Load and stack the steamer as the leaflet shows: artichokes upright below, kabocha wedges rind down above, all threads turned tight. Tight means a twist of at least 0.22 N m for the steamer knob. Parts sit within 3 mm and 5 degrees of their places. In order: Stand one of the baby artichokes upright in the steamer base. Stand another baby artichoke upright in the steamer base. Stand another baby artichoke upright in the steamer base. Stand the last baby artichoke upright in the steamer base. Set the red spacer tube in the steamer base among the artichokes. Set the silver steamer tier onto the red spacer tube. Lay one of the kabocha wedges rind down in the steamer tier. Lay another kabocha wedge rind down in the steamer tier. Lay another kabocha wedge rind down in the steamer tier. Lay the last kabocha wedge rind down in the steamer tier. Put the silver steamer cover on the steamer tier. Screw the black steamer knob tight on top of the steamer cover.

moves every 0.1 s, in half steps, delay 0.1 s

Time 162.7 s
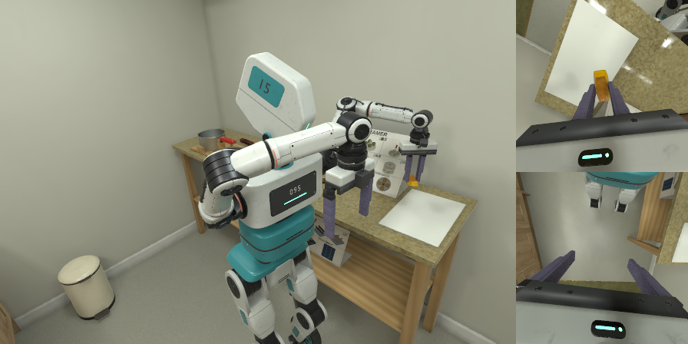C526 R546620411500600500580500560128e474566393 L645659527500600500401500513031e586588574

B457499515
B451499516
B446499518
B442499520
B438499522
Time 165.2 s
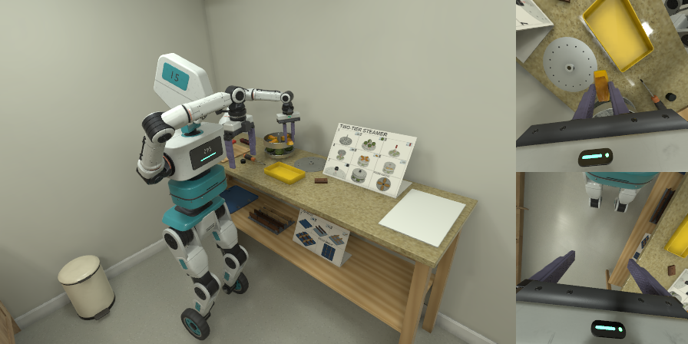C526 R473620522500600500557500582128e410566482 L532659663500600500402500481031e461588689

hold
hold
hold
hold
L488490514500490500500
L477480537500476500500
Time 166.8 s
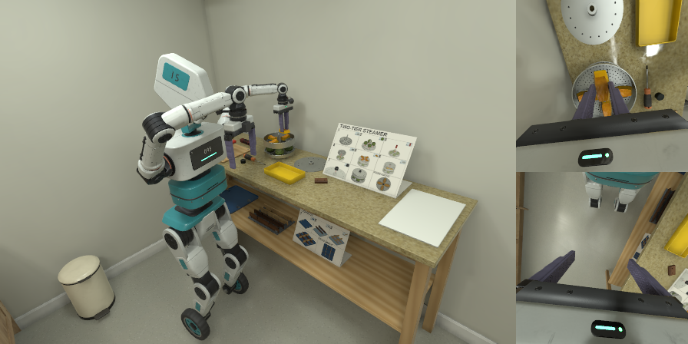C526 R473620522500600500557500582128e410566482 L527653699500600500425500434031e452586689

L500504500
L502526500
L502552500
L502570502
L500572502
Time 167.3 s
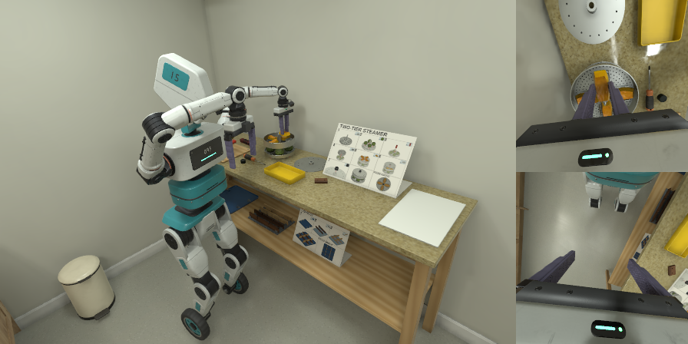C526 R473620522500600500557500582128e410566482 L527661699500600500425500434031e453589690

L500552500
L500530498
L498514500
hold
hold
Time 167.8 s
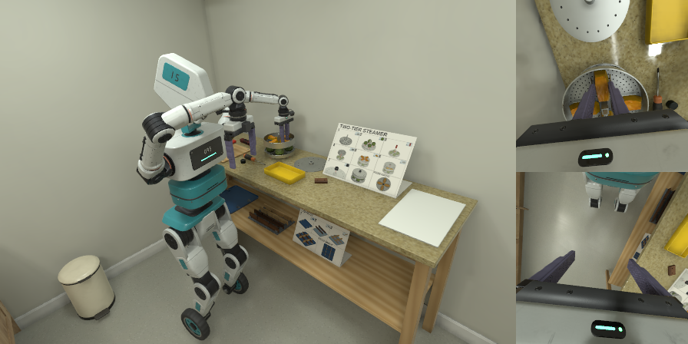C526 R473620522500600500557500582128e410566482 L527672699500600500425500434031e453591691

hold
L502500500500500500523
hold
hold
hold
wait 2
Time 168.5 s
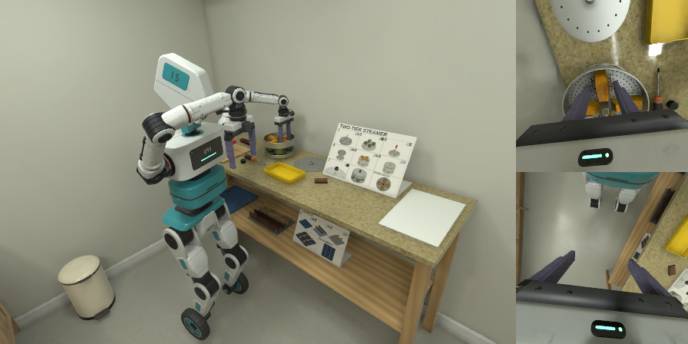C526 R473620522500600500557500582128e410566482 L527672699500600500425500434054e454591691

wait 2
L500478498
L502454494
L509442478502508500500
L521446456500518500500
L536468429500528500500
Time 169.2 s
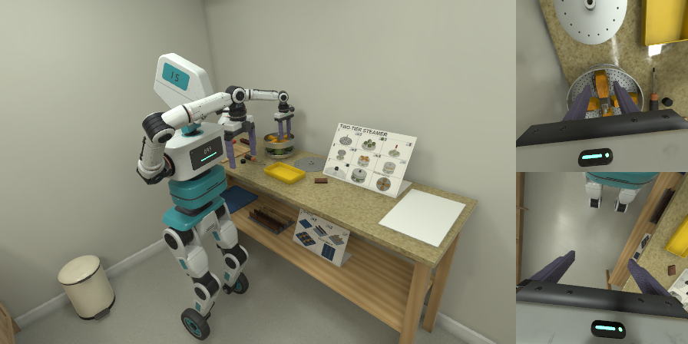C526 R473620522500600500557500582128e410566482 L528662695500600501422501437054e454588690

L548494407500534500500
L554516399500538500500
L560530403500540500500
L572544418498538500500
L583552436498536500500
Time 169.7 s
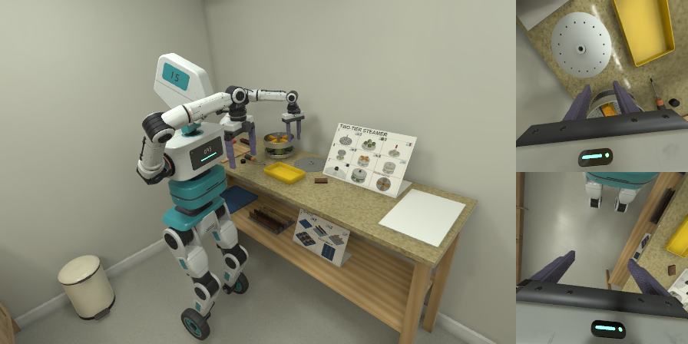C526 R473620522500600500557500582128e410566482 L543664670500600501406500467054e473595687

L583558448500534498500
L575560458500530498500
L555556473500520498500
L534550485500510498500
L518528492
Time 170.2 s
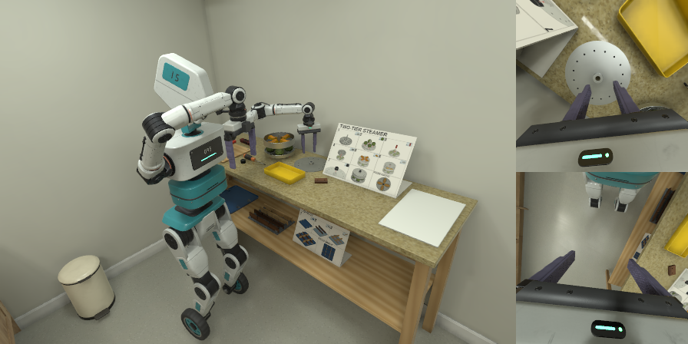C526 R473620522500600500557500582128e410566482 L562679659500600500400500493054e491620682

L506508498
L502500500
hold
hold
L500514502
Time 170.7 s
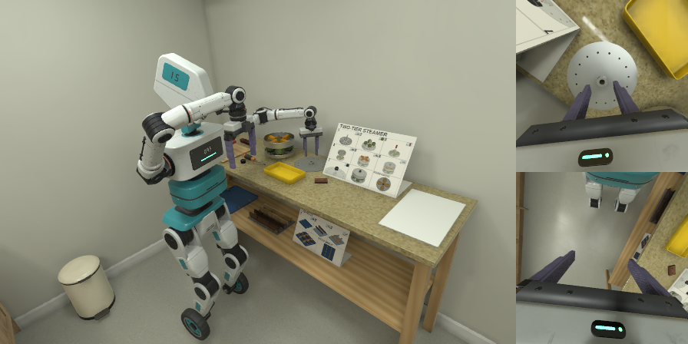C526 R473620522500600500557500582128e410566482 L563682658500600500400500493054e492621682

L498532502
L500546500
L500554500
L500548500498500502500
L500532500
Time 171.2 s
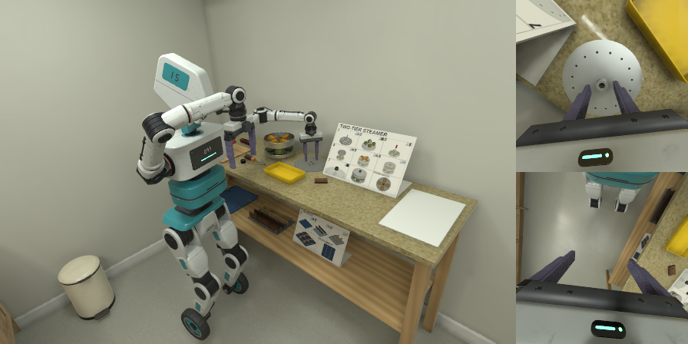C526 R473620522500600500557500582128e410566482 L563693658500600501400500493054e492622682

L500516500
L500504500
hold
hold
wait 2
L500500500500500498460
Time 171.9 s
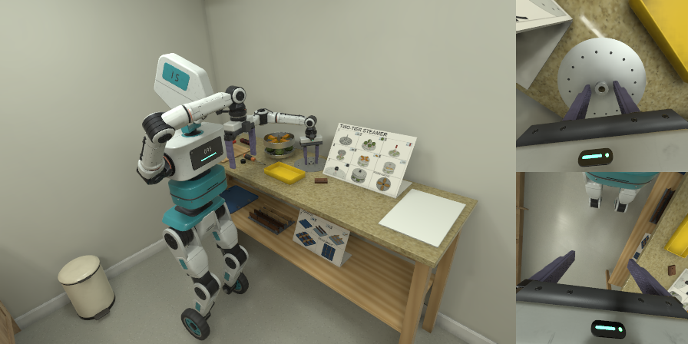C526 R473620522500600500557500582128e410566482 L563696658499600500400499493054e492622682

L500500500500500498460
L500500500500500500460
hold
L500500500500500500464
L500500500
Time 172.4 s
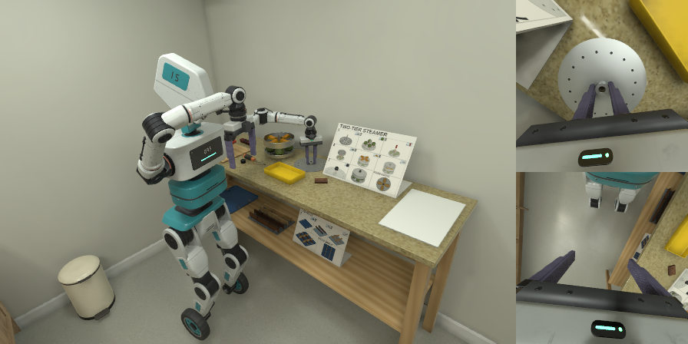C526 R473620522500600500557500582128e410566482 L563696658500600500400500493032e492621682

hold
hold
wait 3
L500476500
L500446500
L498408504
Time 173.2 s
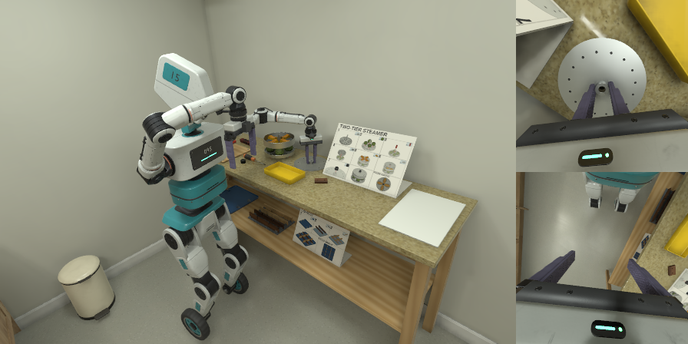C526 R473620522500600500557500582128e410566482 L563690658500600500400500494032e492620682

L492386512500498500500
L481386532500494500500
L465402551500492500500
L451420565500492500500
L440440573500490500500
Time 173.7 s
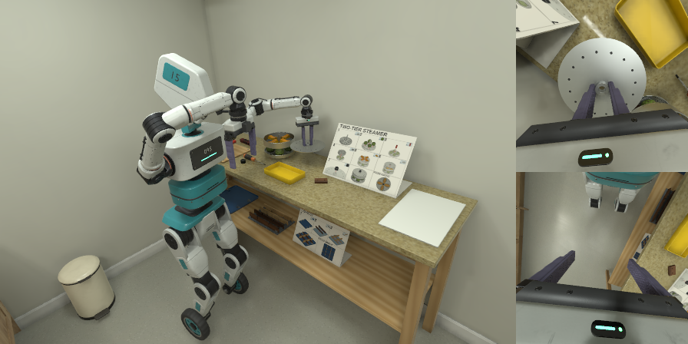C526 R473620522500600500557500582128e410566482 L556663669501600500401501488032e482603686

L426460584502488502500
L416474590502486502500
L410480592500486502500
L410484592500486502500
L412488590502486502500
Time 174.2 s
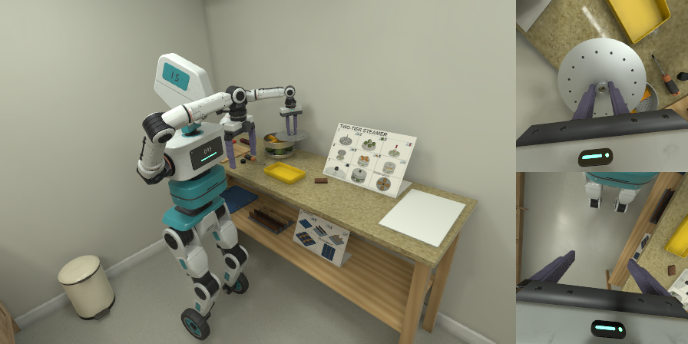C526 R473620522500600500557500582128e410566482 L533656693501600500403500476032e457592691

L418492584502486502500
L434496568500488502500
L453498549500492502500
L477498525
hold
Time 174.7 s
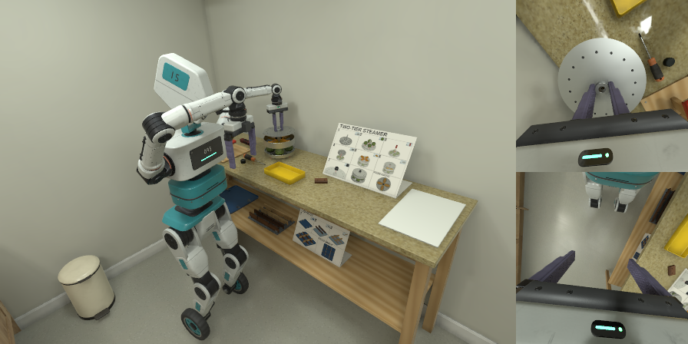C526 R473620522500600500557500582128e410566482 L517655709500600499406500467032e444591692

L500498500502500500500
hold
hold
L502510500
L504522500
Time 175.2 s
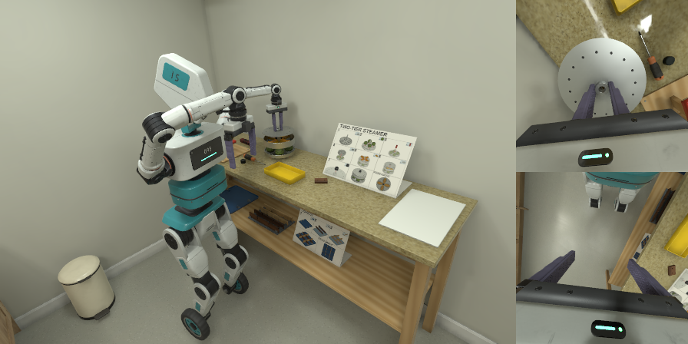C526 R473620522500600500557500582128e410566482 L517656709500600500406500467032e444592692

L502524500
L500520498
L500518498
L500518500
L500518500
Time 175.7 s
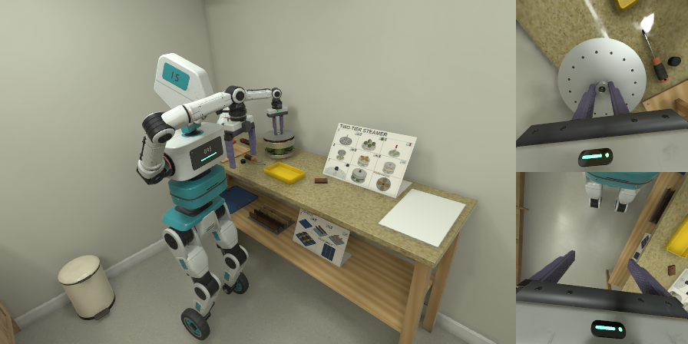C526 R473620522500600500557500582128e410566482 L517663709500600500406500467032e444593693

L500518500
L500510500
hold
hold
L500500500500498500524
hold
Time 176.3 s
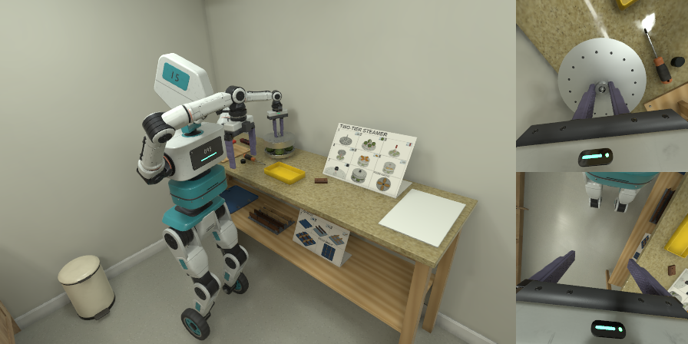C526 R473620522500600500557500582128e410566482 L517666709500600500406500467032e444594693

hold
hold
hold
hold
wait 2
L500474500
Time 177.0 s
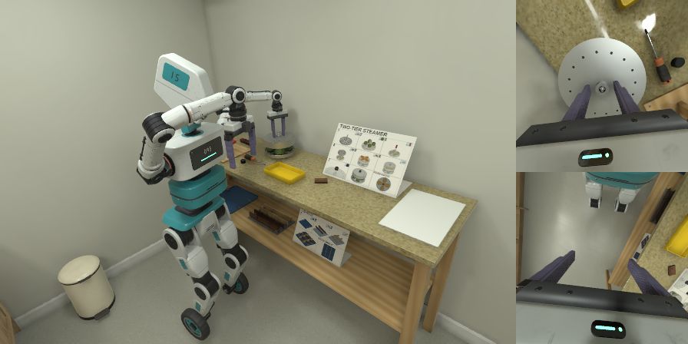C526 R473620522500600500557500582128e410566482 L518665709500600500406500466056e444594693

L500450494500502500500
L501442470500504500500
L505448442500506500500
L508470408500510500500
L509494384500514500500
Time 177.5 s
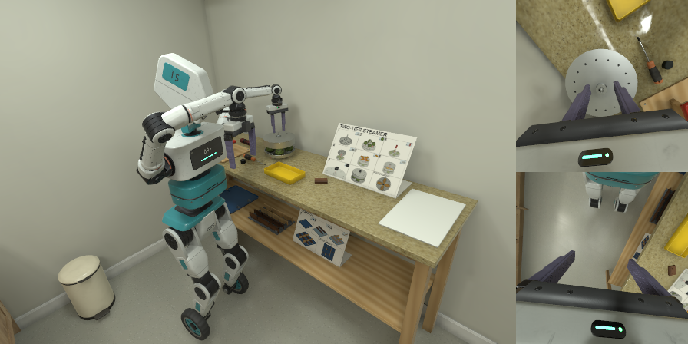C526 R473620522500600500557500582128e410566482 L518653700500600501405500470056e444589691

L509512374498516500500
L507526374498514500500
L493540386498514500500
L478552400498512500500
L458564415498510500500
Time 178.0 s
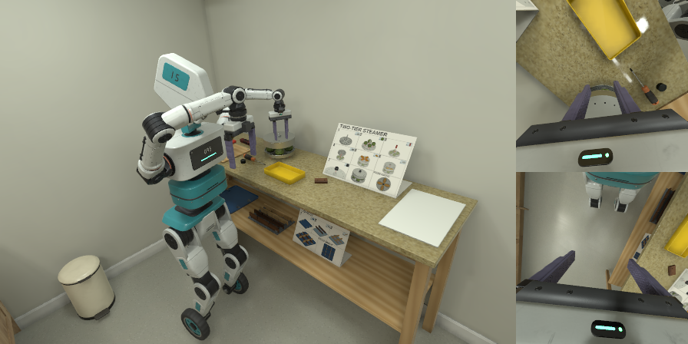C526 R473620522500600500557500582128e410566482 L518660667500600501401500483056e447588690

L444572429496510500500
L451562447496508498500
L467546465498504500500
L484524482
L496508496
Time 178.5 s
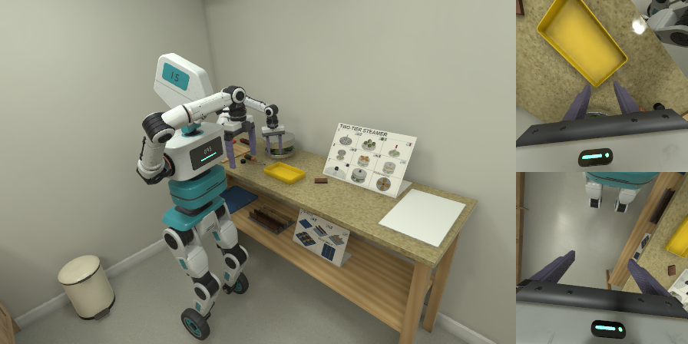C526 R473620522500600500557500582128e410566482 L507675652500600501401500490056e445589691

hold
hold
hold
B494500498
B484500496
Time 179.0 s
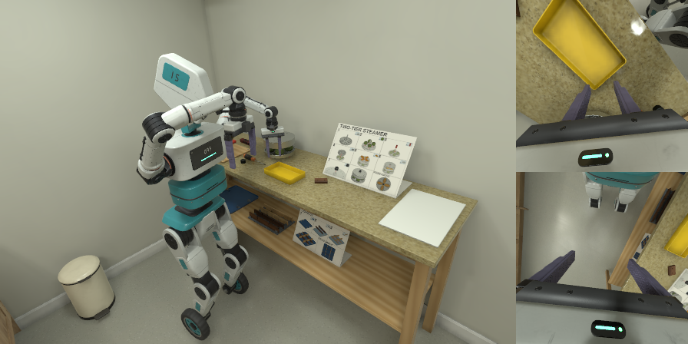C526 R473620522500600500557500582128e409566483 L507676652500600500401500490056e445589691

B473500493
B462500490
B453501487
B446501485
B440501483
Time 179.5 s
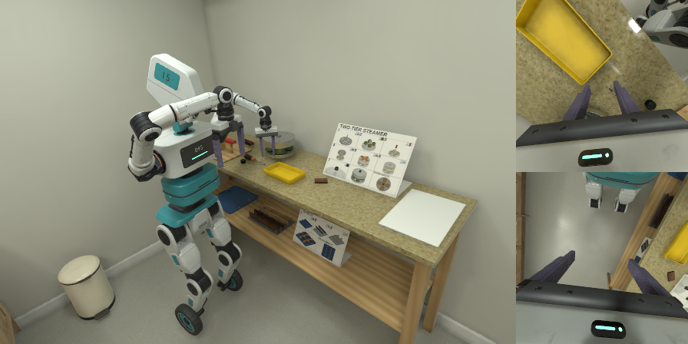C526 R455620530500600500560500580128e387566495 L494676660500600500400500494056e432589702

B437501482
B436501482
B436501483
B439501483
B444501484
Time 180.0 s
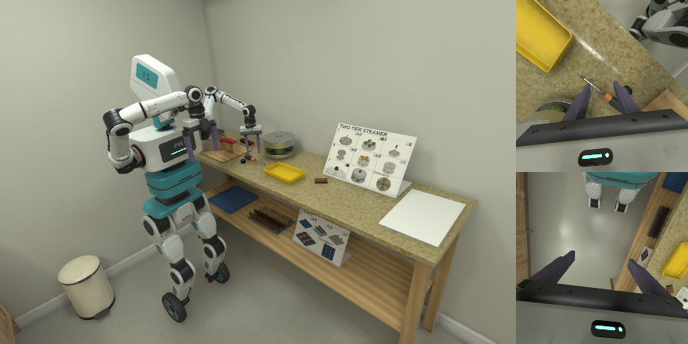C526 R423620548500600500565500576128e353566517 L470675674500600500400500500056e412589721

B451501486
B459500489
B469500492
B479500494
B490500497
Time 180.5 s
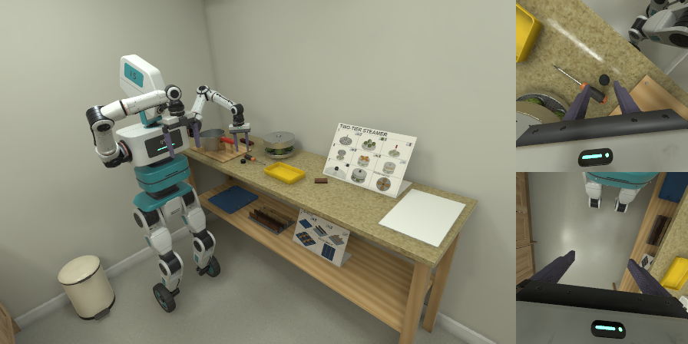C526 R402620561500600500569500573128e334566532 L456675685500600500400500505056e400589732

hold
hold
L504526498 B500500500
L504552498
L504572498
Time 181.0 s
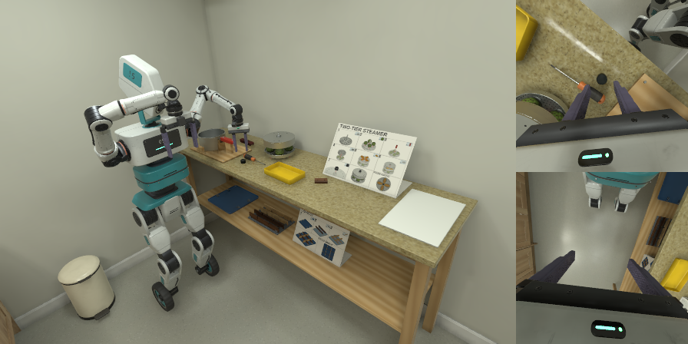C526 R401620561500600500569500573128e333566532 L456679685500600500400500505056e403589732

L502580498
L500564498
L500540500
L500520502
L500506500
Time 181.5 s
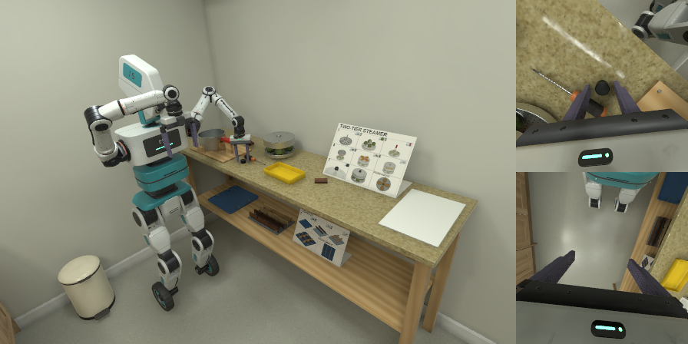C526 R401620561500600500569500573128e333566532 L456696685500600500400500505056e410592732

hold
hold
L500500500500500500460
L500500500500500500460
L500500500500500500460
hold
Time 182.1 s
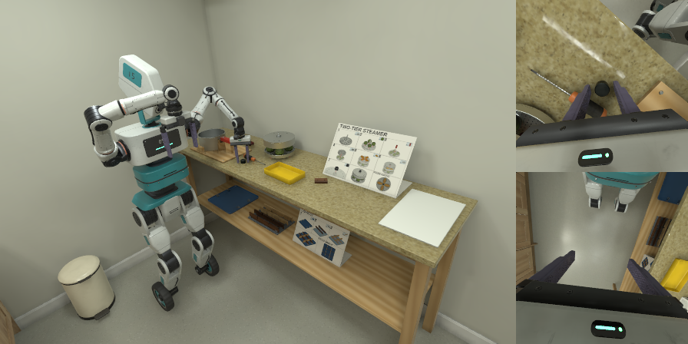C526 R401620561500600500569500573128e333566532 L456696685500600500400500505033e410592732

L500500500500500500467
hold
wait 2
L500476500
L502448500
L508420500500496500500e470492505
